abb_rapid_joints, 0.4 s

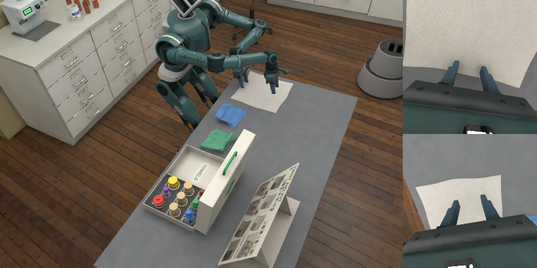R joints 99 11 -108 68 -84 70 52, 588 -38 89, 21 3 -98, 7 -100 -2, 49. L joints 72 20 -90 116 -124 93 95, 380 14 16, 27 -1 -96, -1 -100 0, 49. Torso joints 327. Base. Camera 1024 -1455 1343, -38 56 -74, 87 49 -8
T_ROB_R: MoveAbsJ [99.5,11.2,-108.3,67.7,-83.8,70.3,51.7], vmax, fine, tool0;
T_ROB_R: g_MoveTo 48.6;
T_ROB_L: MoveAbsJ [72.1,19.9,-89.6,116.0,-123.5,93.3,94.7], vmax, fine, tool0;
T_ROB_L: g_MoveTo 48.8;
Set_torso [326.9];
Set_base [0.0,0.0,0.0];

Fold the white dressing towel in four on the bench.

T_ROB_R: MoveAbsJ [96.8,3.9,-108.7,60.1,-83.9,70.9,57.1], vmax, fine, tool0;
T_ROB_L: MoveAbsJ [70.8,19.7,-89.4,118.2,-121.2,94.7,96.7], vmax, fine, tool0;
Set_base [-0.1,-0.3,0.0];
